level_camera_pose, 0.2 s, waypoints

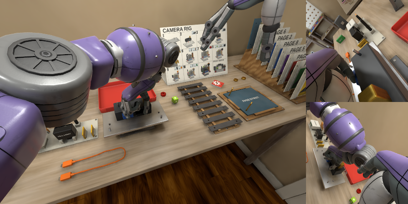R 171 105 278, 0 100 0, -85 0 53, 96, tips 15 -12 123, 21 106 124, 4 106 125, -13 107 122. L -58 341 308, 7 97 -22, 94 1 33, 30, tips 15 -16 124, 13 -79 125, 7 -44 74, -10 -40 66. Base. Head -18 43. Camera 436, 0 68 73, 100 0 0
R543526319500600500415500553096t500500500i500500500m500500500r500500500 L486585327507597478594501533030t500500500i500500500m500500500r500500500 B500500500 E500500

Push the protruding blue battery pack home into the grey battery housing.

R543526320500600500415500553096 L485585328507597478595501532028i505505500
